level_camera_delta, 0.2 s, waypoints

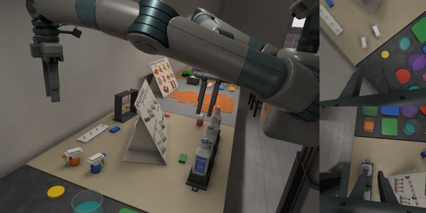R 184 282 715, -14 94 -31, -90 0 43, 28. L -322 244 658, 0 100 0, 63 0 -78, 49. Base. Camera 563, 3 36 93, 100 -9 0

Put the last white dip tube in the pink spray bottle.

R457464567500523500500 L500500500500500500500 B500500500
